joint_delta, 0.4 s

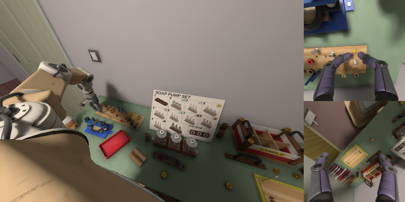R joints 157 46 -123 128 -79 44 103, 282 -314 356, 0 0 -100, 50 87 0, 126, tips 0 -74 146, 0 74 147. L joints 87 73 -129 46 -55 27 -3, 257 707 44, 0 0 -100, -25 97 0, 16, tips 0 17 146, 0 -16 146. Torso joints 465. Base. Head 38 42. Camera 89 53 621, 59 45 -67, 61 -79 0

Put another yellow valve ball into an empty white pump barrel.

Rt500500500i500500500 L433477509466552536529501t500499500i500500500 B500500500
